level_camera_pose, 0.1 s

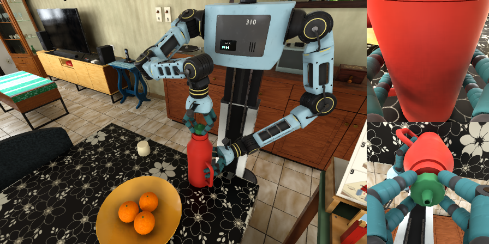R 42 392 522, 3 100 3, -92 2 38, 23, tips 19 -20 130, 19 19 130, -19 22 131, -19 -23 131. L 57 584 528, -94 18 -28, -29 0 96, 89, tips 19 52 131, 19 -53 132, -19 -53 132, -19 52 132. Base. Camera 677, -2 57 82, 100 4 0
R511598380503600503408502538023t500500500i500500500m500500500r500500500 L514646382406518472471500596089t500500500i500500500m500500500r500500500 B500500500

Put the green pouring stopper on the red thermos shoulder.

R511598381502600502407501538040t500490500i500510500m500510500r500492500 L514646382406518472471500596074t500467499i500548494m500548494r501454494
